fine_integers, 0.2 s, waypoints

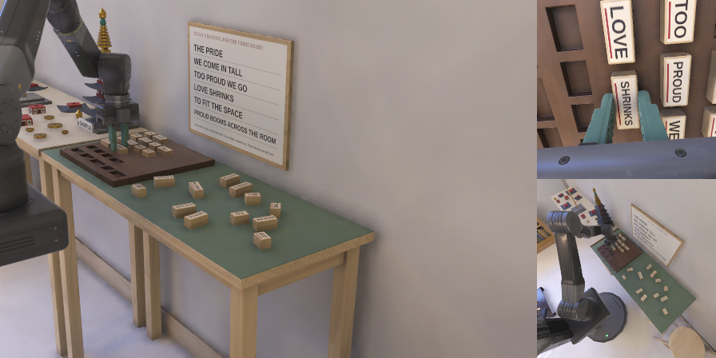R 518 342 774, -1 0 -100, 100 1 -1, 23. Base. Camera -294 -1294 1324, 60 72 -34, 77 -63 3
51819,34164,77383,-22083,-22227,48,2297,0,0,0

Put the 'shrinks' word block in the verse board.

51828,34157,77310,-22085,-22247,52,3797,-10,-15,-4
